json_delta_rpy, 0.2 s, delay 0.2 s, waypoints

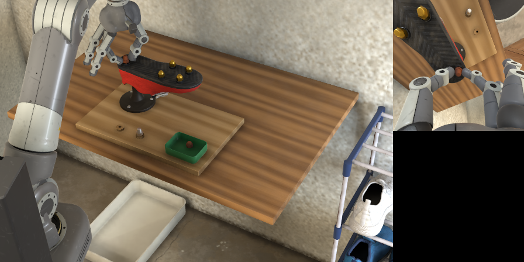R 674 -49 191, 0 0 -100, -58 82 0, 16, tips 0 -21 175, 30 105 172, 0 18 177, -30 104 172. Camera -824 -575 1211, 75 16 -64, 19 -98 -3

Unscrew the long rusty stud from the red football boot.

{"arm": {"position": {"x": 0.9, "y": -0.6, "z": -0.6}, "rotation": {"roll": 0.0, "pitch": 0.0, "yaw": -43.3}, "grip": 0.13, "thumb": {"thumb_x": 0.0, "thumb_y": -1.8, "thumb_z": 0.0}, "index": {"index_x": 0.0, "index_y": 4.8, "index_z": -3.0}, "middle": {"middle_x": 0.0, "middle_y": 2.7, "middle_z": -0.1}, "ring": {"ring_x": 0.0, "ring_y": 5.5, "ring_z": -3.3}}}
